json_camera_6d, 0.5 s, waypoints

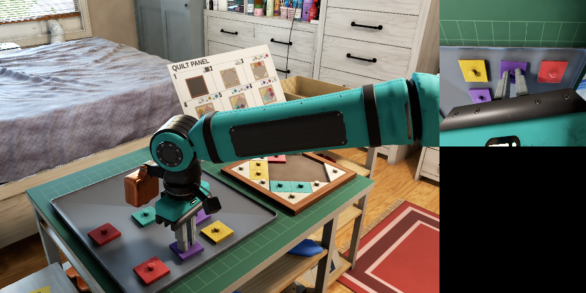R -68 193 772, 1 89 45, -57 38 -73, 13. Camera 1411, -1 -89 -45
{"arm": {"position": [-0.068, 0.193, 0.772], "rotation": [0.825, 0.246, -0.509, -0.565, 0.380, -0.732], "gripper": 0.013}}

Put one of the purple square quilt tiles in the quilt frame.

{"arm": {"position": [-0.008, 0.140, 0.801], "rotation": [0.743, 0.300, -0.598, -0.669, 0.343, -0.660], "gripper": 0.010}}
